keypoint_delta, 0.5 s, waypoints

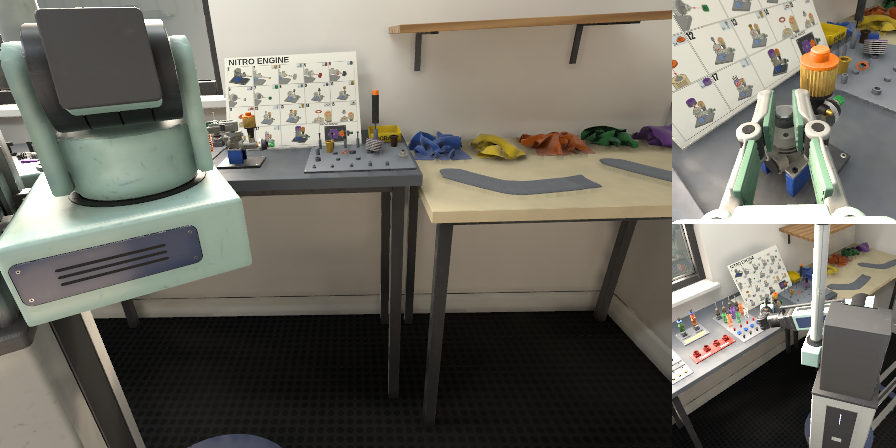R -294 202 1048, 75 8 65, 66 0 -75, 14. Base. Camera 1161, -2 44 90, 100 5 0

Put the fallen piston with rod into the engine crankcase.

R501498501493500507507500489 B500500500
